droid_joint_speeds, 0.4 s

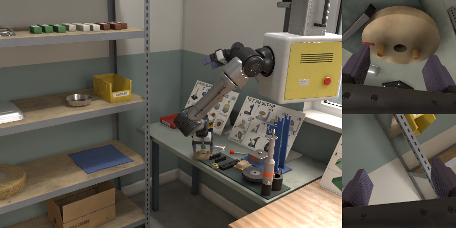R joints 49 -11 -47 99 20 -76 40, 526 204 503, 57 66 -49, -57 75 35, 94. L joints 13 42 -47 94 41 -58 8, 410 262 42, 19 -20 -96, 49 87 -8, 85. Torso joints 455. Base. Camera -1289 994 888, 90 -28 -33, -29 -96 2

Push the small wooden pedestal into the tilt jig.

[0.00, 0.00, 0.00, 0.00, 0.00, 0.00, 0.00, 0.00, 0.01, -0.03, -0.01, -0.06, -0.01, 0.03, -0.02, 0.10, 0.000, 0.000, 0.000, 0.000]
